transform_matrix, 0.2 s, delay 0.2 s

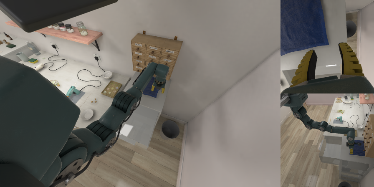R 117 549 981, -1 14 -99, 99 12 0, 60. Base. Head 113 54. Camera 171 67 1591, -23 53 -81, 92 40 0
matrix: -0.116 0.993 -0.014 0.117 0.983 0.117 0.138 0.549 0.139 0.003 -0.990 0.981; gripper: 0.060
base: 0.000 0.000 0.000
head: 1.978 0.950

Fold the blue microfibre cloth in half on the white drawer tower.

matrix: -0.116 0.993 -0.013 0.117 0.983 0.117 0.138 0.549 0.139 0.003 -0.990 0.963
head: 1.976 0.950
